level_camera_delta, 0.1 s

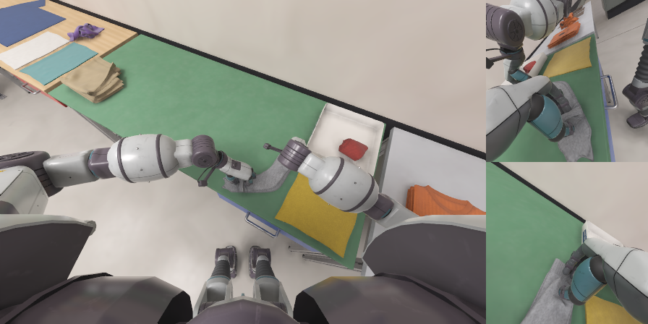R 218 687 378, 2 100 3, 57 -3 82, 27, tips 22 33 153, 30 80 154, 6 80 154. L -10 686 252, 2 100 -1, -100 2 2, 24, tips 21 -36 153, 30 -80 154, 6 -81 155. Base. Head 0 63. Camera 1514, 0 89 45, 100 0 0

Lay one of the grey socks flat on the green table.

R502500503500500500509t500495500i500503500m500504500 L497500500500500500506t500503500i500498500m500498500 B500500500
